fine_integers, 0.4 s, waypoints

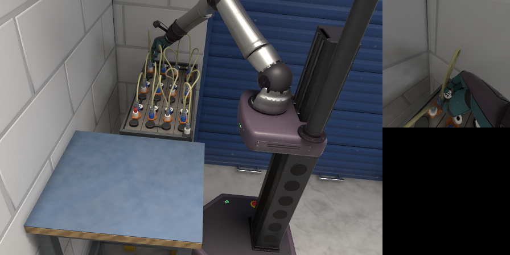R 543 -519 78, 38 20 -90, 37 -93 -5, 11, tips 15 29 125, 15 65 126, 6 44 74, -10 41 65, -21 39 59. Base. Camera 344 962 792, -2 -79 -61, -100 -5 9
54344,-51912,7833,-28899,-5419,-6392,1067,1499,2886,12458,1493,6532,12571,640,4373,7390,-968,4075,6546,-2132,3925,5945,0,0,0

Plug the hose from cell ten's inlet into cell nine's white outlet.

53869,-53907,7679,-28099,-4826,-5156,1085,1492,2836,12473,1473,6488,12568,634,4384,7441,-981,4077,6481,-2118,3872,5933,21,-22,-5
